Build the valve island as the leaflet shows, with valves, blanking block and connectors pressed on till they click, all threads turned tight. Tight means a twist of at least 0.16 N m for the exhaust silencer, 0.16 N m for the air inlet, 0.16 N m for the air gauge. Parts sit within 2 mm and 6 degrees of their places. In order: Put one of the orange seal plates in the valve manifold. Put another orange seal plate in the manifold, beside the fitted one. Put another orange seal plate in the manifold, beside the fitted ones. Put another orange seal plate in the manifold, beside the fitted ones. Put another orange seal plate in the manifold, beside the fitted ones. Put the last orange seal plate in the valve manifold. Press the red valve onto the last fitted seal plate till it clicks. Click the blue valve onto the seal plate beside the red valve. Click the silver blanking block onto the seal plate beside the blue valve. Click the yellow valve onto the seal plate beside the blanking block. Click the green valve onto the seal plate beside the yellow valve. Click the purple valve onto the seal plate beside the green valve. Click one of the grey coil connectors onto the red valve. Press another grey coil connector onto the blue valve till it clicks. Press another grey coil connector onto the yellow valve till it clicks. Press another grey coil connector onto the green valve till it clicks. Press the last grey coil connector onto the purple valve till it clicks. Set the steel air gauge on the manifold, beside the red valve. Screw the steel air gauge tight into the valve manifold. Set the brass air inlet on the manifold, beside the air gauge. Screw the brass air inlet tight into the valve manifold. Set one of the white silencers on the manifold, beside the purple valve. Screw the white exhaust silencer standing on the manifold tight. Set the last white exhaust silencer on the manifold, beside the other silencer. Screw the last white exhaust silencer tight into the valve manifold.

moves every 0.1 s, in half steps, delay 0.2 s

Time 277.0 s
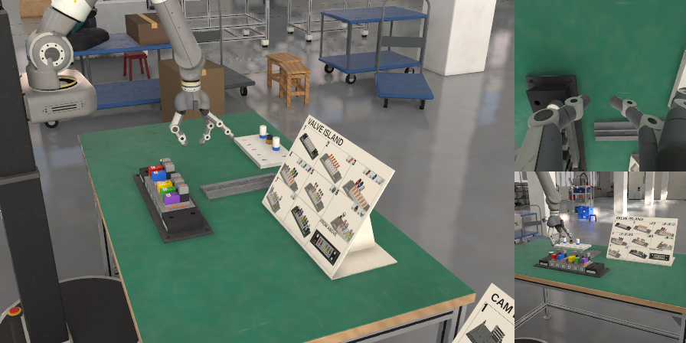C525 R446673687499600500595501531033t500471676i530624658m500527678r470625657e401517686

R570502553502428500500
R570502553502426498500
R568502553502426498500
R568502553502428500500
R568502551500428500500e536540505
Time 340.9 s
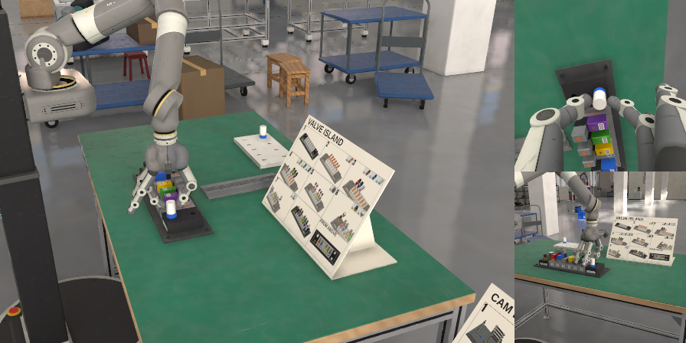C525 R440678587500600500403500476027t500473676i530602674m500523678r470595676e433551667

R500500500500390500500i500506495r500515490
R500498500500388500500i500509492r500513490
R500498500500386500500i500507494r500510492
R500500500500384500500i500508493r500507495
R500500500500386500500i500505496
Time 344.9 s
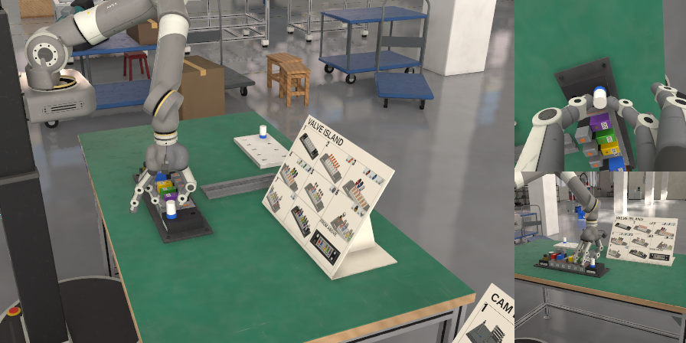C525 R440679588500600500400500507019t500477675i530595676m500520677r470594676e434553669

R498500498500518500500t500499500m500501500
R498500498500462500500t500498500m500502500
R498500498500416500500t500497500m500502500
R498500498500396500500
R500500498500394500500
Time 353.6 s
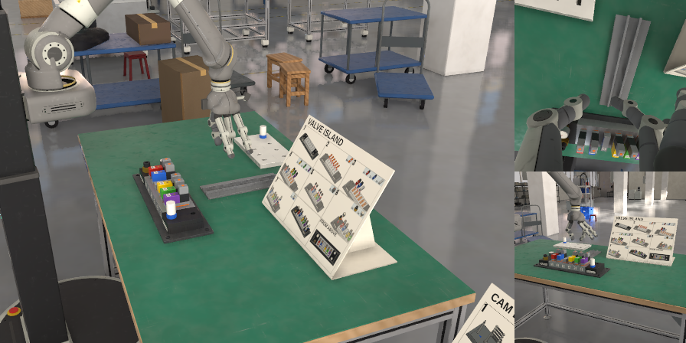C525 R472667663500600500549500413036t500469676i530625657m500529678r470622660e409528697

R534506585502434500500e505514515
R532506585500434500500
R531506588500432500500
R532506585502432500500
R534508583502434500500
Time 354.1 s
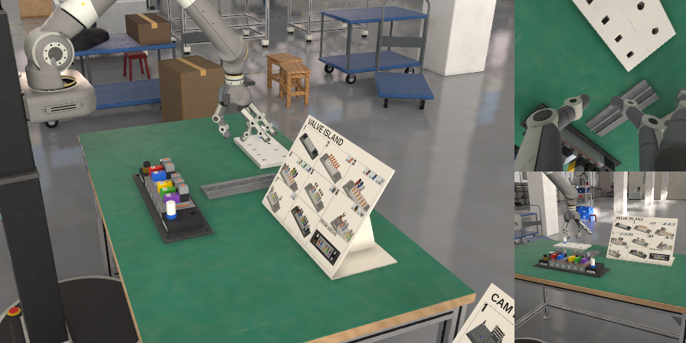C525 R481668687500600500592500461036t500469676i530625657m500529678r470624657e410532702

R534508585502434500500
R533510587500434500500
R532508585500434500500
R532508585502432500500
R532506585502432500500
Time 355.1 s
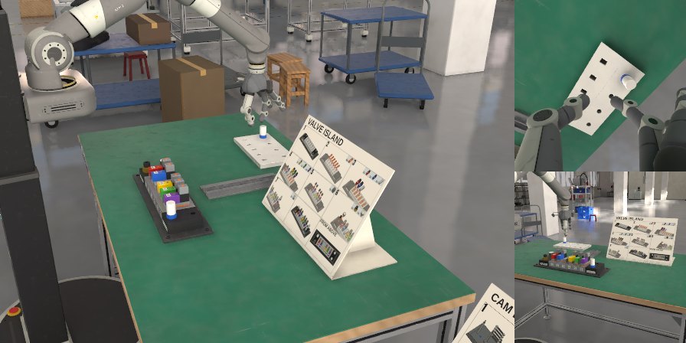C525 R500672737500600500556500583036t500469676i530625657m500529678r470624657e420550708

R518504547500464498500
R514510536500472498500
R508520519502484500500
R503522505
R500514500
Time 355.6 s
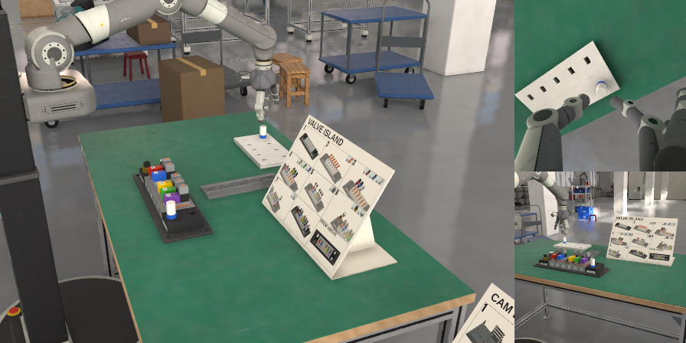C525 R505673751500600499521501598036t500469676i530625657m500529678r470625657e424563711

hold
hold
hold
hold
R500512500
R500524502
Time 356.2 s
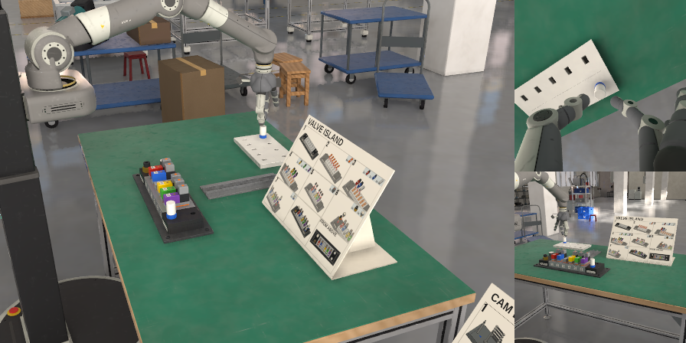C525 R505676751500600500520500598036t500469676i530625657m500529678r470625657e425565711

R502532502498502500500
R502530500t500504500m500495500
R500524500t500510500
R500516500m500495500
R500508500t500504500m500495500
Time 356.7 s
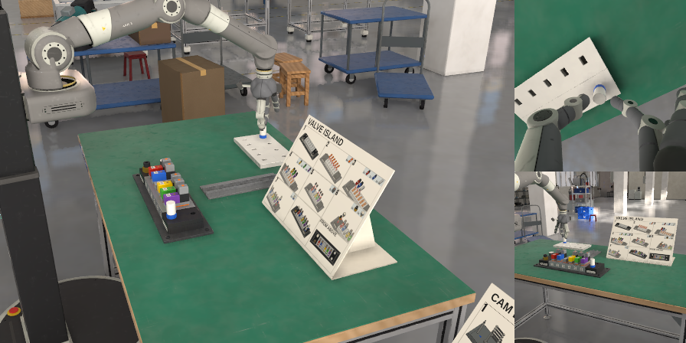C525 R505682752499600499521501598035t500470676i530625657m500528678r470625657e426570712

Rt500503500m500495500
Rt500504498i500499501m500492497r500499501
Rt500515495i500494506m500478491r500494505
Rt500523490i500493506m500467484r500493506
Rt500521491i500492506m500470486r500492506
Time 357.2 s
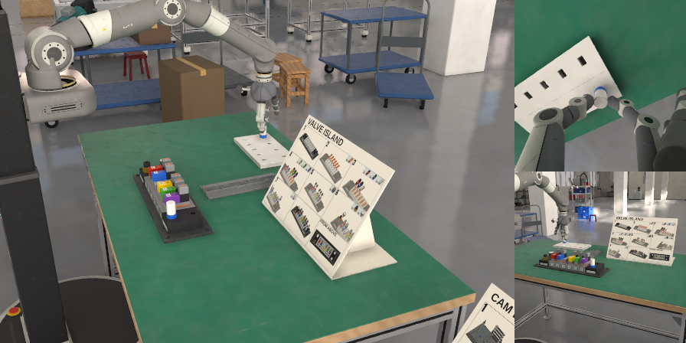C525 R505684752500600500520501598022t500477676i530625657m500522679r470625657e427571712

R500498498t500519492i500492506m500471487r500492506
R500482498t500518493i500492506m500472488r500492506
R499464494t500517493i500492505r500492505
R493460475i500492505m500473488r500492505e486450491
R485468450t500517494i500492505r500492505e484436481
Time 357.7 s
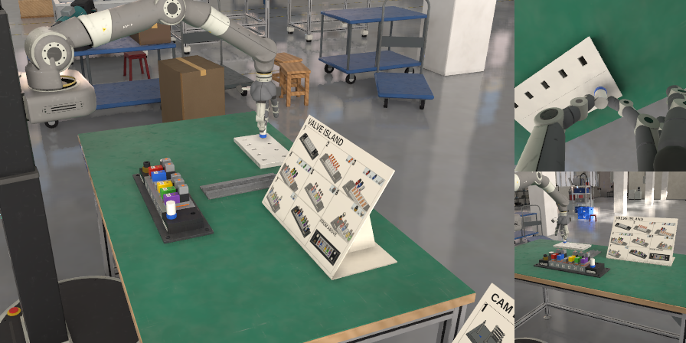C525 R505683751500600500520501598018t500480675i530613666m500521678r470613666e426570712

R478472423i500492505m500473489r500492505e487426468
R473476399i500492504r500492504
R468482388500500500500t500516494m500474489r500492504
R466486385i500496502m500475489r500494503
R467490382t500515494i500496502m500476490
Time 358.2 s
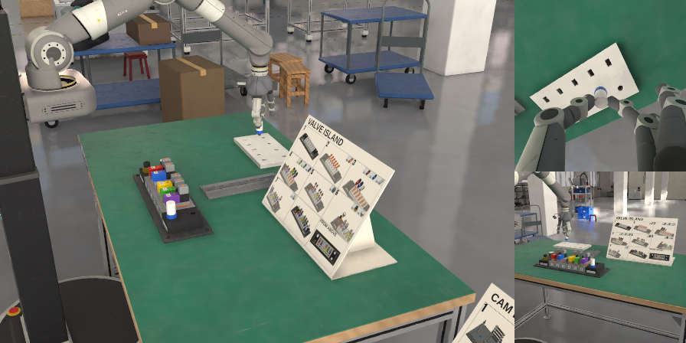C525 R501674735500600500520500598018t500480675i530601674m500521678r470601673e423552705

R467494382t500514494
R465496383t500514495m500477491
R465496383
R465496381
R467496380
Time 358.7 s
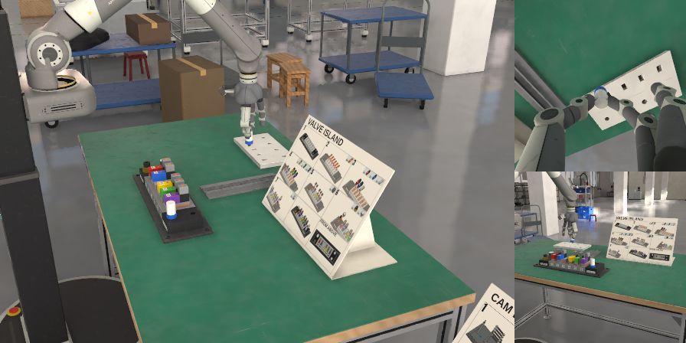C525 R491672702501600500520500598018t500479675i530595676m500521678r470595676e420536688

R465496383
R465496383t500513495m500478491
R465496383e488482445
R465498383
R467498382
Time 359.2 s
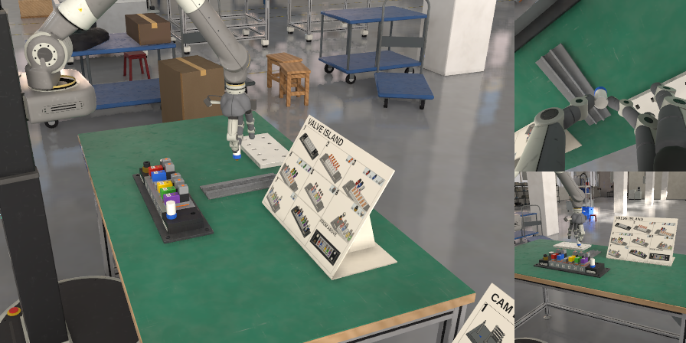C525 R482671669501600500520500598019t500479675i530595676m500521678r470595676e417527671

R467498380
R469498380
R467500382
R465500383
R464498385
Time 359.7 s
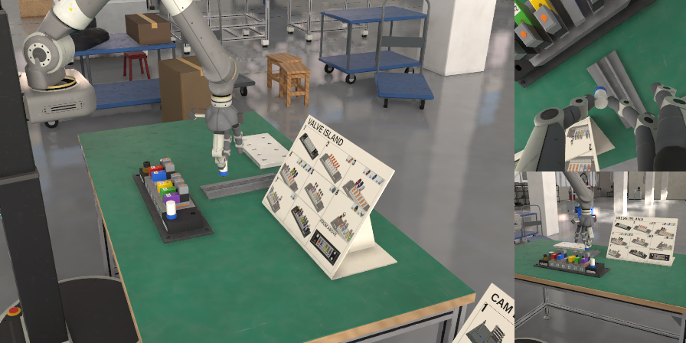C525 R472671636500600500520500598019t500479675i530595676m500521678r470595676e413524653

R459496390
R456496399
R458496415
R461500433
R467508452e493504477
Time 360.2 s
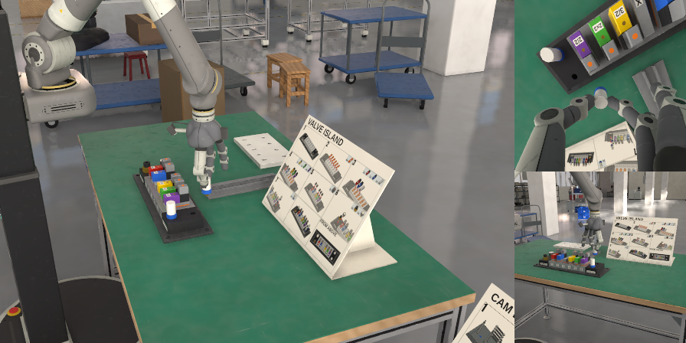C525 R462670605500600500520500598019t500479675i530595677m500521678r470595676e408524636

R477516468e501508485
R489522486
R497524496
R500514500
R500504502
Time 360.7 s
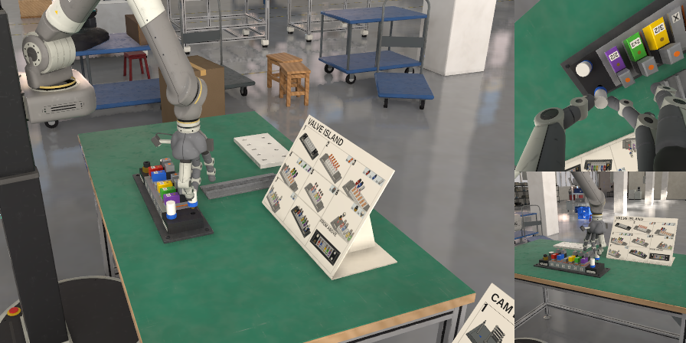C525 R454672593500600500520500598019t500479675i530595677m500521678r470595676e406526629

hold
hold
hold
R498500500
R498502498
R498504498
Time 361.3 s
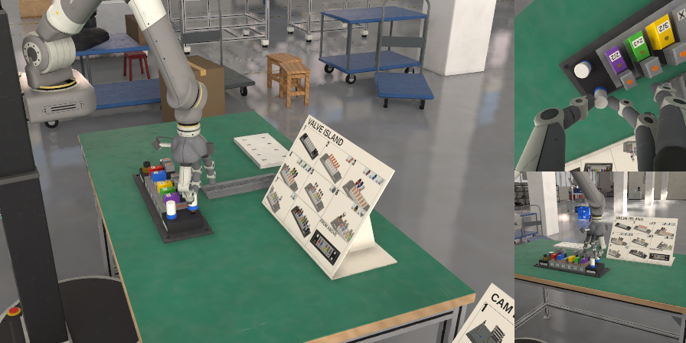C525 R454675593500600500520500598019t500479675i530595677m500521678r470595676e407527629

R500508500
R500510500
R500510500
R500510500
R500506502502500500500
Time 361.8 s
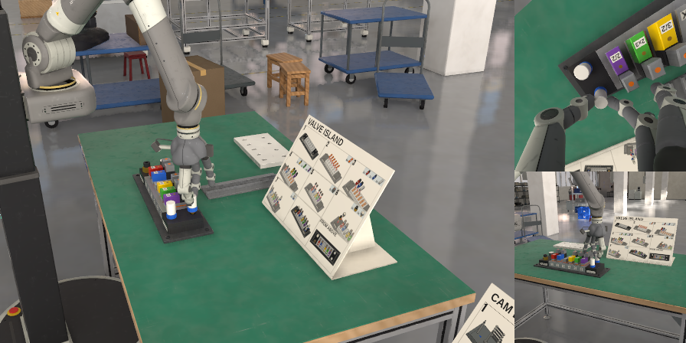C525 R454677593500600500520500598019t500479675i530595677m500521678r470595676e408528628

R500500500500500500500
hold
R500500502
hold
hold
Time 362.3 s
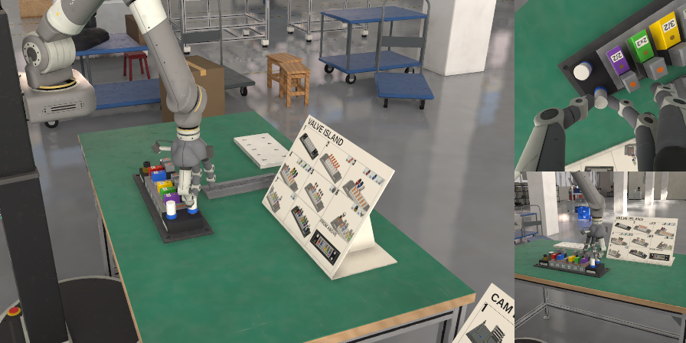C525 R454677593500600500520500598019t500479675i530595677m500521678r470595676e408528628

hold
R498500502502546500500t500510496m500484494
R498500502502594500500t500503499m500495499
R498502502500610502500t500501500m500499500
R498502502500612502500t500501500m500499500
R498502502500612500500
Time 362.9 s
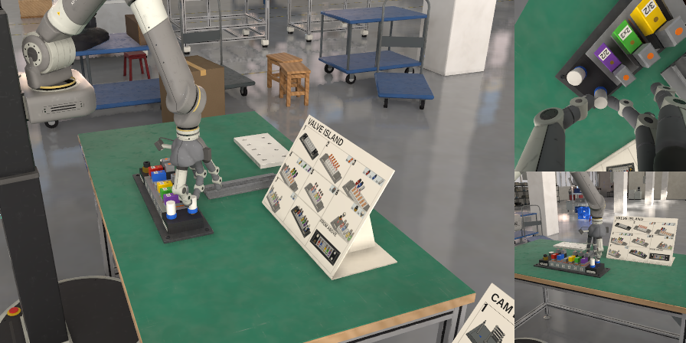C525 R454677593500600500553499585019t500478675i530595677m500521678r470595676e410528630

R498502502500612500500
R498500502500612500500e529512549
R499502504500610500500
R500502502500610500500t500503499m500497499
R500500500500602500500t500498499m500502499
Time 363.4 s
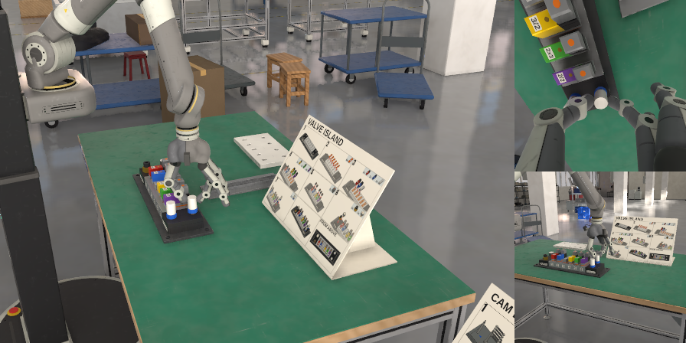C525 R454677593500600501600500503022t500477676i530595677m500522678r470595676e417531642

R500500500500562500500t500497499m500503499
R500500500498512500500t500496499
R502500498500454500500t500497500
R504500497500406500500t500497500i500512493r500512494
R504498497500386500500t500498501i500518490r500517491
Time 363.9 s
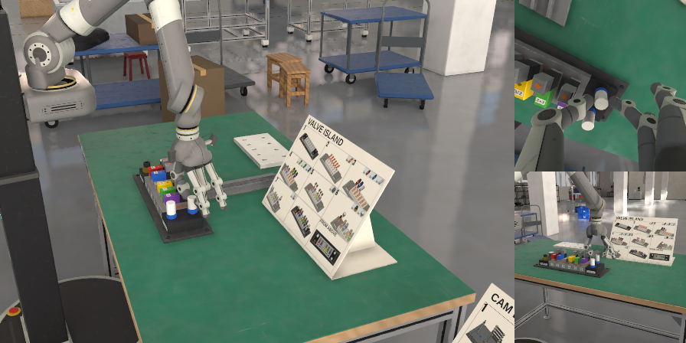C525 R454678594501600500572499431026t500476675i530595677m500525678r470595676e421534650

R502498500500384500500t500498501i500523486m500500501r500520487
R500500502500386500500i500518488r500515490e475488460
R498500502500386500500t500501500i500513490m500498500r500514489
R498500502500386500500t500504499i500506495m500495498r500508494
R500498500500396500500t500503500i500503497m500496500r500504496
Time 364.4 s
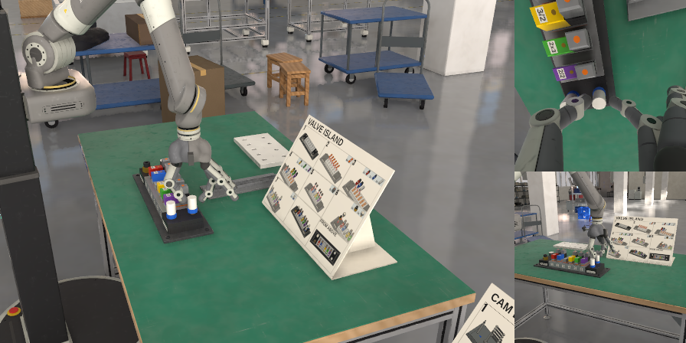C525 R454678593500600500597499526030t500472676i530618663m500526678r470616664e415530638

R500498500500436500500t500505499i500501499m500492498r500502498
R500500500500488500500t500514495i500497502m500479492r500498502
R500502502500548500500t500524490i500493506m500466483r500493506
R500500500500594500500t500518492i500492506m500475488e524508536
R500500500500612500500t500514495i500492506m500481492r500492506
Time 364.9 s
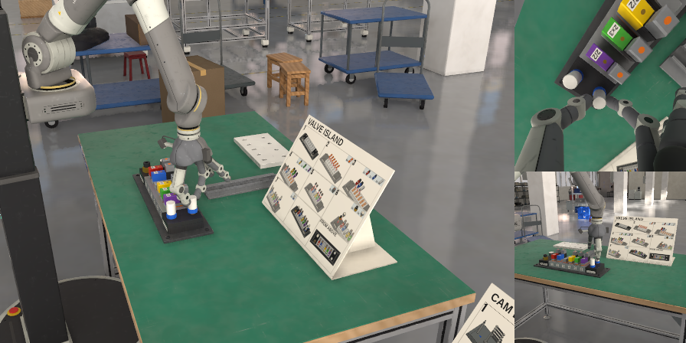C525 R454677593500600500555500584022t500475676i530624658m500520677r470624658e410528631

R500500500500616500500t500513495i500492506r500492506
R500500500500616500500i500492505r500492506
R500500500500614500500i500492505r500492505
R500500500500614500500t500514495i500492505r500493505e529518551
R498500500500606500500t500510496i500495503m500485494r500497502
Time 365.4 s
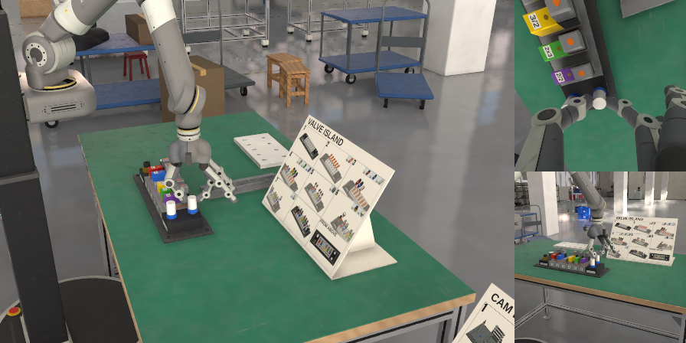C525 R454678593500600500600500495019t500476675i530611668m500518676r470612668e417531641

R498500500500564500500t500504499i500501500m500495498r500502499
R500500502500512500500t500499500i500505497m500501500r500503498
R500500502500452500500t500498500m500502500r500505496
R500500502500404500500t500498500i500502498r500504497
R500500500500386500500r500503498
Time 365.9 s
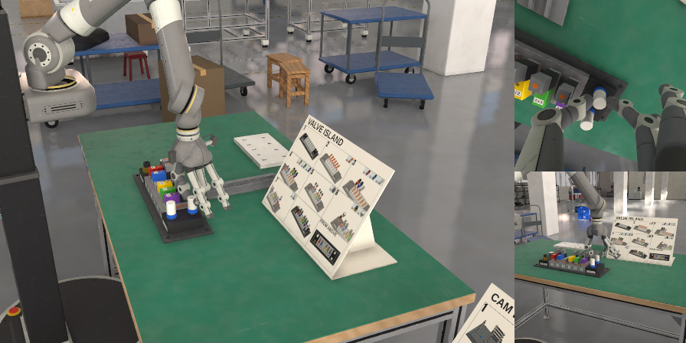C525 R454678593501600500572499431021t500476675i530606671m500520677r470607671e422535650

R500498500500384500500r500503498
R500498500500386500500r500505497
R500498500500386500500t500499500i500516488m500503501r500516487
R498500500500386500500t500502500i500514490m500498500r500514489e478492464
R500500500500394500500t500507499i500506496m500491498r500508494
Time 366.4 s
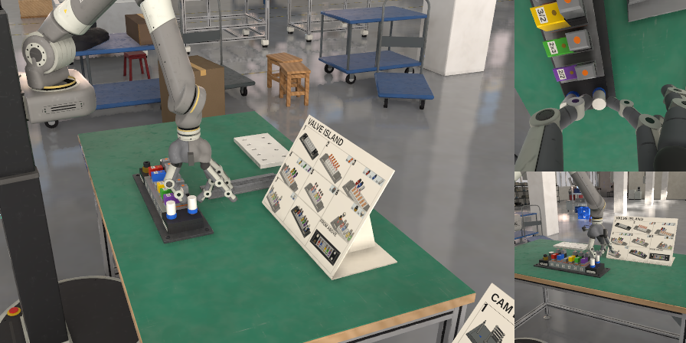C525 R454678593500600501599499515024t500474675i530608669m500521676r470609669e415530638

R500500502500436500500t500516495i500495504m500477491r500499500
R500500500500488500500t500524490i500492506m500466483r500494505
R500500500500548500500t500522491i500492506m500470485r500493506
R500500500500596500500t500521492i500492505m500471487r500495504
R500500500500614500500t500519493i500492505m500473488r500495503
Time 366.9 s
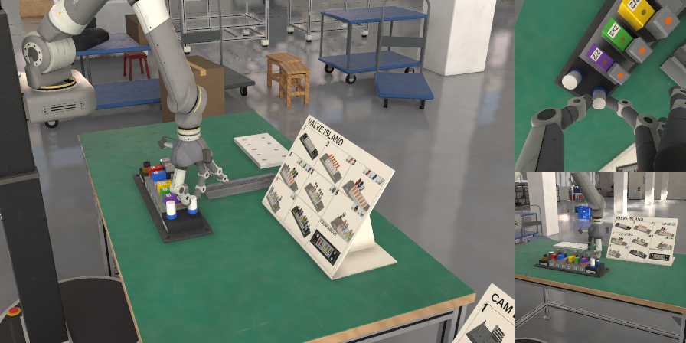C525 R454678593500600500554500584019t500476675i530617663m500518676r470617663e411529631

R500500500500616500500t500517493i500492505m500475489r500496503
R500500500500614500500t500516494i500492505m500477490e529514549
R500500500500614500500t500515495i500492505m500478491r500501499
R500500500500614500500t500514495i500493504m500479492
R498500500500606500500t500511496i500496502m500484494
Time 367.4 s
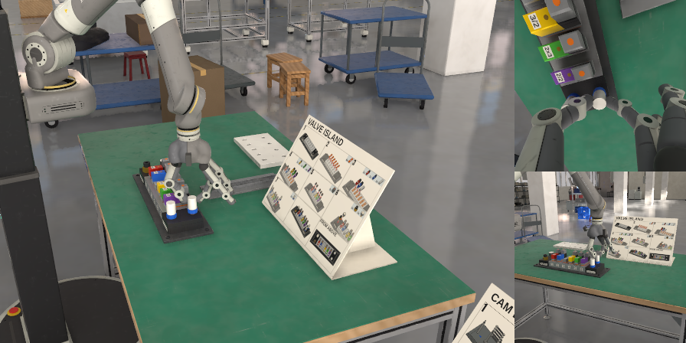C525 R454678593501600501600499506018t500477675i530605671m500518676r470607671e417531642

R498500500500564502500t500504499i500502499m500494498
R500500500500520502500t500499500i500504498m500501500r500499501
Rt500498500m500502500
Rt500498500r500499501
Ri500501499
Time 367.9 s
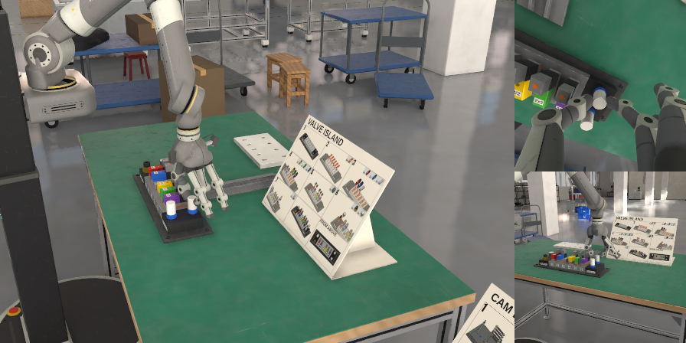C525 R454678593501600500571500429020t500476675i530599675m500519677r470608670e422535650

hold
R498500500500492500500
R498500502500450500500
R500500502500406500500t500501500
R500498500500388500500
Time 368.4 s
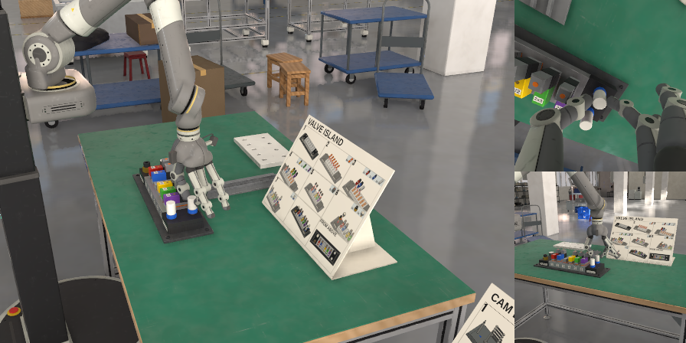C525 R454678593500600500573500431024t500474675i530602673m500521677r470608671e422535650

R500498500500386498500
R498500500500386500500
R500500500500386500500t500502499m500498499e478490462
R500500502500386500500
R500498502500394500500t500499500i500523484m500499501r500517486
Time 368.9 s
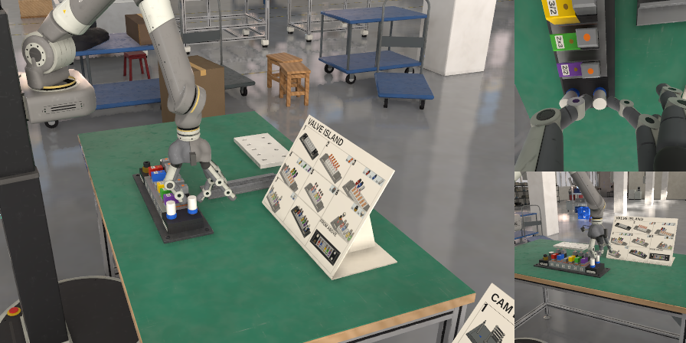C525 R454678593500600500593500537024t500474675i530602673m500521677r470607671e415530638

R500498500502436500500t500508498i500520487m500490497r500516488
R500500500502488500500t500518494i500508494m500475490r500509493
R500502500500548500500t500526489i500496503m500464481r500499501
R502500500500594500500t500522491i500492506m500468484r500493506
R502500500500614500500t500521492i500492505m500471486r500492506e528510547
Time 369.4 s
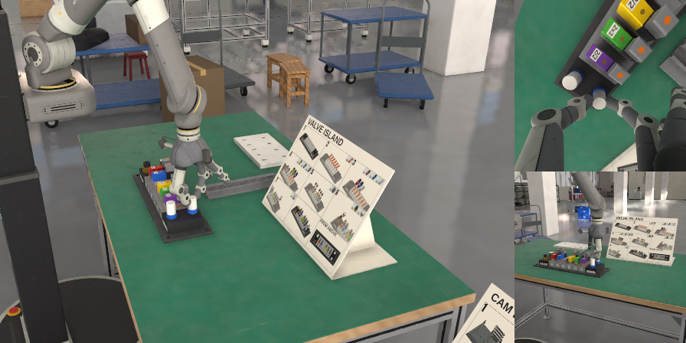C525 R454678593500600501560499580019t500476675i530618663m500519676r470620661e410529630

R500500500500616500500t500519493i500492505m500474488r500492505
R500500500498614500500t500517494i500492505m500476490r500496503
R500500498500614502500t500516494i500492505m500477490
R500500498500614500500t500515495i500492505m500478491r500502499
R500500498498606500500t500511496i500495503m500484494
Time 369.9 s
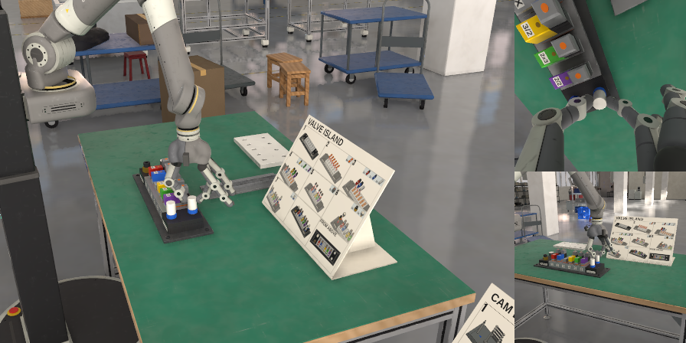C525 R454678593501600500600499496018t500477675i530607670m500519676r470606671e417531642

R498500500500566500500t500504499i500502499m500494498r500499501
R498500500500512500500t500499500i500505497m500501500
R498500500500452500500t500498500m500502500
R500500500500406500500t500498500
R500500500500388500500
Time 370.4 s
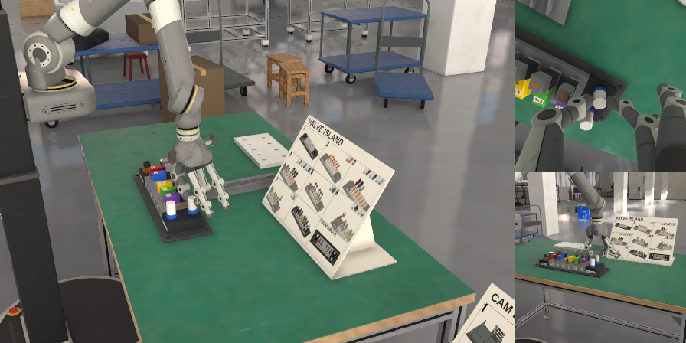C525 R454678593501600500576499435022t500475675i530604672m500521677r470606672e421534650

R500500502500384500500e477486460
R500500502500384500500
R500500502500384500500t500502500m500498500
R498500500500386500500
R500498500500394500500t500499500i500519486m500499501r500518486
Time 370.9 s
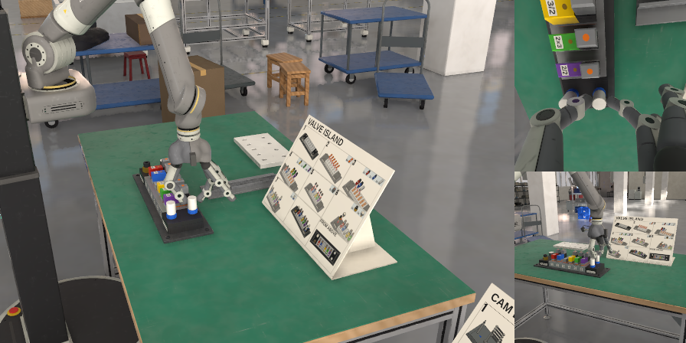C525 R454678593501600501597499526024t500474675i530606671m500522677r470605672e415530638

R500498500500436500500t500505499i500517488m500493498r500519486
R500500500500488500500t500513496i500507495m500481493r500513490
R500500502500548500500t500520492i500494505m500472486r500501499
R500500500500596500500t500517494m500475489r500492506
R500500500500614500500t500516494i500492506m500477490e528510545
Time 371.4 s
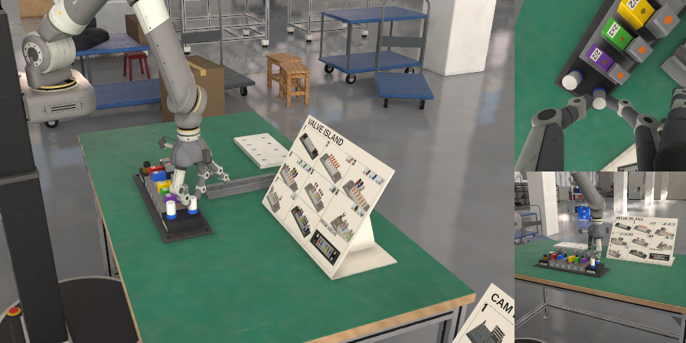C525 R454678593500600500560500580019t500476675i530619662m500519677r470620661e410529631

R500500500500616500500t500514495m500480492r500492506
R500500500500614500500t500513496i500496503m500481493r500492505
R500500500500614500500t500512496i500496503m500482493r500492505
R500500500500614500500m500483493r500494504
R498500500500606500500t500508498i500499501m500487496r500496502
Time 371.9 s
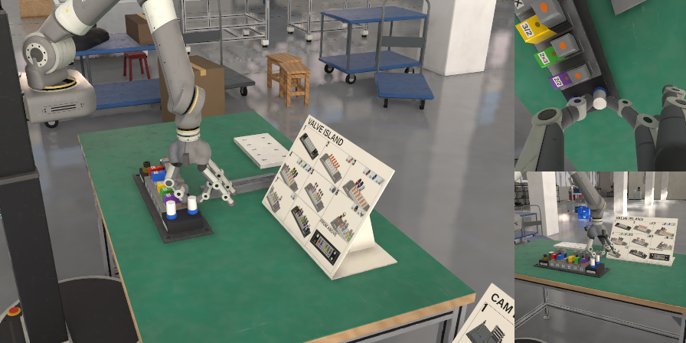C525 R454678593501600501599499484019t500477675i530610669m500519677r470608670e417531641

R500500500500564500500t500503499i500502499m500496499r500501499
R500500500500512500500t500499500m500501500r500503498
R500500500500454500500t500498500m500502500e494494489
R500500500500410500500t500497500m500502500
R500500500500392500500
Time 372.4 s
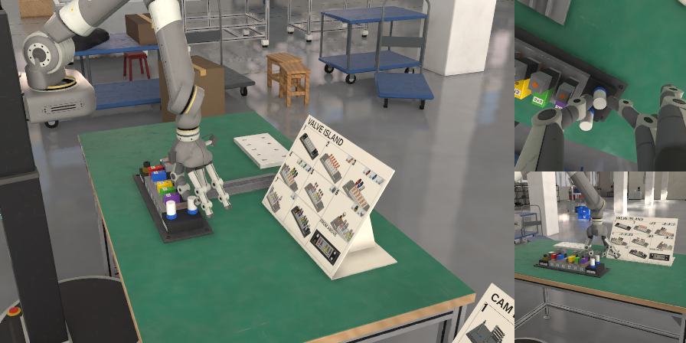C525 R454678593501600500572499431021t500476675i530609670m500520678r470605671e421534649

R500500500500388500500
R498500502500388500500i500506496m500502500r500507495
R500498502500390500500i500509493m500503500r500512491
R500498500500392500500t500499500i500509493r500513490
R500500500500392500500i500510491m500500501r500512491
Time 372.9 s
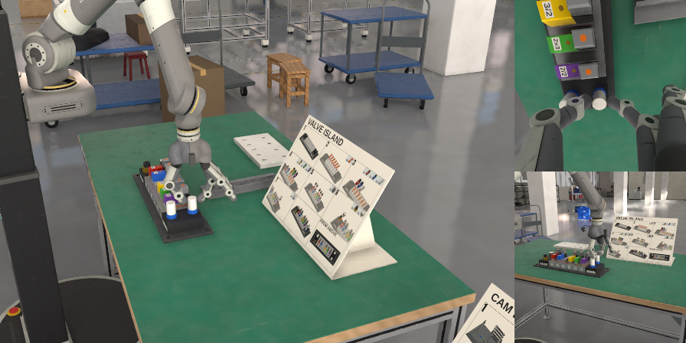C525 R454678593500600501594499533027t500473676i530612667m500523678r470611668e415530638

R498500500500392500500t500503499i500505495m500495499r500505496
R498500500500398500500t500503500i500505495m500497500r500504497
R500500500500438500500t500504500m500497500
Rt500499500m500499500
R500500502t500507498i500498502m500488496r500498502
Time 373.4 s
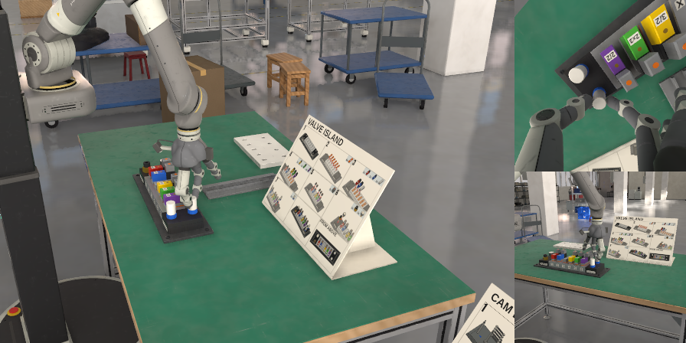C525 R454678593499600500524500597024t500474675i530623658m500521678r470624657e408529628

Rt500514495i500495504m500477491r500494505
R500500500500500500500t500517494i500492506m500475489r500491508
Rt500515494i500492506m500478490r500492507
R500498500500508500500t500514495i500492506m500480492r500492506
R500498500500548500500t500513496i500492505m500481493r500492506e512500520
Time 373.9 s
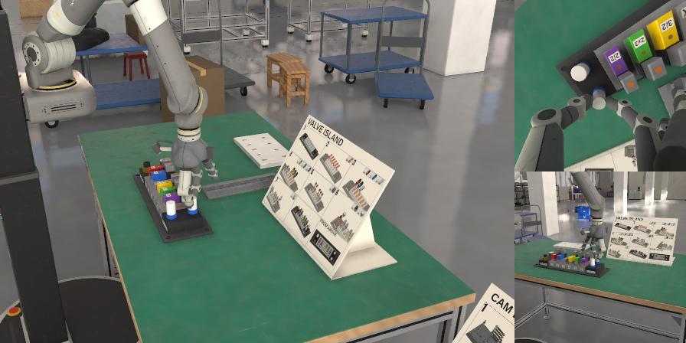C525 R454678593499600500521500598019t500476675i530618662m500518677r470618663e408529627

R500500500500590500500t500512496i500492505m500482493
R502500500500608500500i500492505m500483493r500498501
R500500500500610500500t500511497m500484494
R500500500500610500500t500510497i500494504m500485494e526508546
R500500500498610500500i500494504m500485495r500497502
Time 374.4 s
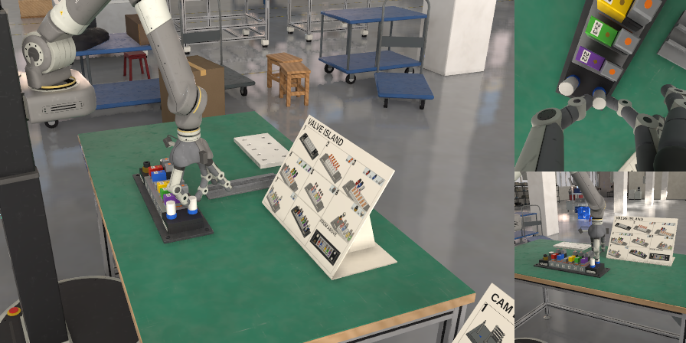C525 R454678593500600501578499562019t500476675i530606669m500519677r470608670e412529632

R500500500498610500500t500509497i500494504m500486495r500495503
R500500498500610500500i500493504m500487495
R498500498500608500500t500508498i500494503m500488496r500498501
R498500500500600500500t500506498i500497501m500491497r500499500
R500500500500562500500t500502499i500502499m500497499r500501500
